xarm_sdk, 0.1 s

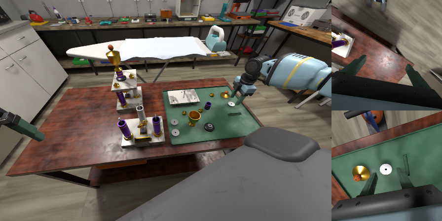R 456 -604 59, 0 0 -100, -93 37 0, 53. L 477 265 246, 0 0 -100, 0 100 0, 110. Base. Head -26 49. Camera 209 -34 507, 59 -28 -76, -44 -90 0
right.set_servo_cartesian([456.4, -603.6, 59.3, -179.9, -0.2, -111.5])
right.set_gripper_position(412)
left.set_servo_cartesian([476.7, 264.8, 246.0, -180.0, 0.0, -180.0])
left.set_gripper_position(850)
base.move(0.0, 0.0, 0.0)
head.move(-25.9, 49.2)

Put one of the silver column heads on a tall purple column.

right.set_servo_cartesian([456.9, -603.9, 56.8, -179.9, -0.3, -111.6])
left.set_servo_cartesian([476.8, 264.7, 246.0, -180.0, 0.0, -180.0])
base.move(-0.1, -0.1, 0.0)
